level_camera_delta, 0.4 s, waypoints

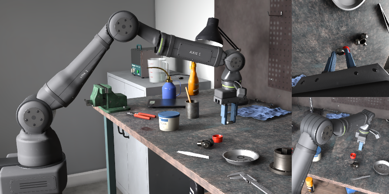R 290 408 1489, -4 99 9, -90 0 -43, 29. Camera 1360, -1 21 98, 100 3 0

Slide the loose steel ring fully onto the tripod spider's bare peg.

R433500503471464481471
